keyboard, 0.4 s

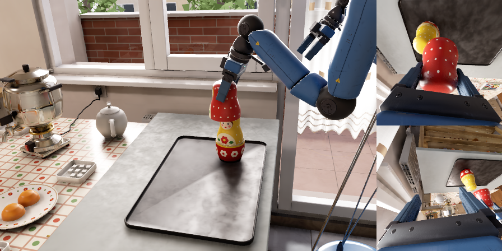R 439 347 1369, -61 79 0, 1 0 -100, 94. L 102 392 1082, -32 94 14, -43 0 -90, 79. Base. Camera 676, -2 42 91, 100 5 0

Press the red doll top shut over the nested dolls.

L> d20 f4 w52 x10
